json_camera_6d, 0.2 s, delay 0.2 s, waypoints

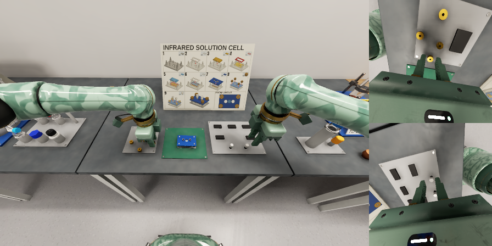R 254 59 471, 0 65 76, -1 76 -65, 24. L -126 71 512, 1 66 75, 2 -75 66, 25. Base. Head 1 49. Camera 461, 0 -66 -75
{"right": {"position": [0.254, 0.059, 0.471], "rotation": [1.000, 0.003, -0.006, -0.007, 0.759, -0.651], "gripper": 0.024}, "left": {"position": [-0.126, 0.071, 0.512], "rotation": [-1.000, -0.011, 0.018, 0.021, -0.752, 0.659], "gripper": 0.025}, "base": [0.000, 0.000, 0.000], "head": [0.009, 0.851]}

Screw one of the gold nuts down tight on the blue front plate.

{"right": {"position": [0.254, 0.059, 0.471], "rotation": [1.000, 0.015, 0.000, -0.012, 0.753, -0.658], "gripper": 0.024}, "left": {"position": [-0.126, 0.073, 0.514], "rotation": [-1.000, -0.010, 0.020, 0.020, -0.757, 0.653], "gripper": 0.025}, "base": [0.000, 0.000, -0.001], "head": [0.009, 0.851]}
